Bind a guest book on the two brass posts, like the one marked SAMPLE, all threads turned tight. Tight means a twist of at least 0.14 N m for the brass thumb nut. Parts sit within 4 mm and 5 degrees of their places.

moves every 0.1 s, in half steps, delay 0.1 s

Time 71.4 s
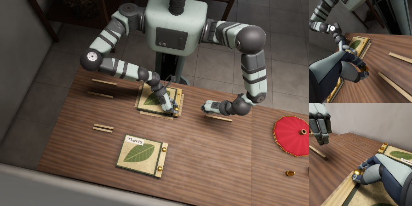C567 R537744347566575496495499400009t513524604i513555606m505538553r492536547e443680376 L575732341499600500589501455014t513474604i519447605m505448605r492464547e586632364

Rt500499500i500501500r500500501
Rr500500501
Rt500499500i500501500
Rt500499500i500501500
Rt500498500i500502500
Rt500494500i500506500m500500502r500499501
Rt500491500i500508500m500499505r500499504 Lt501487496m500505498
Rt500490500i500509500m500500505r500498505
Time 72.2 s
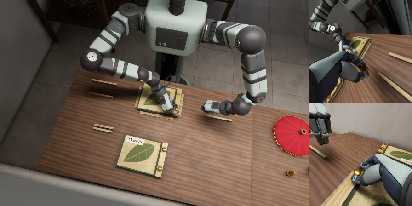C567 R537744347565575496495499400017t513519605i513561606m505537555r491535549e443680376 L575732341499600500589501455014t513474604i519447605m505448605r492464547e586632364

Rm500500505r500499505
Rm500500505r500499504
hold
hold
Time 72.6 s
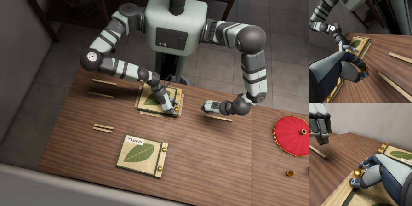C567 R537744347565575496495499400027t513512605i512567606m505537562r492534555e443680376 L575732341499600500589501455014t513474604i519447605m505448605r492464547e586632364

Rr500500501
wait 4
R499492503
R497486503502498499500
R487480507501496497500
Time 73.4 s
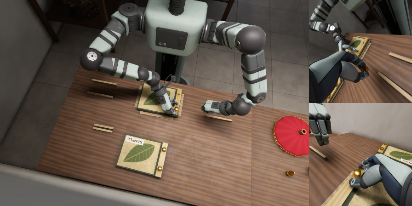C567 R537743347566575497496500400027t513512605i513567606m505537562r492534555e442678377 L575732341499600500589501455014t513474604i519447605m505448605r492464547e586632364

R470476511500494494500
R447484519500490489500
R427496526500486487500 L496498506
R420508526499484485500 L486498514500502500500
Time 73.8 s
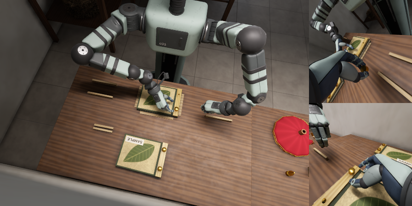C567 R526740351570571502503500400027t513512605i513567606m505537562r492534555e427680388 L575732342499600500589501455014t513474604i519447605m505448605r492464547e585632364

R424516525502484487500 L475500524500506500500
R440524521502488489500 L459502540500510500500
R457528515501492491500 L445502554500514500500
R474526509501494496500 L434502564500516500500
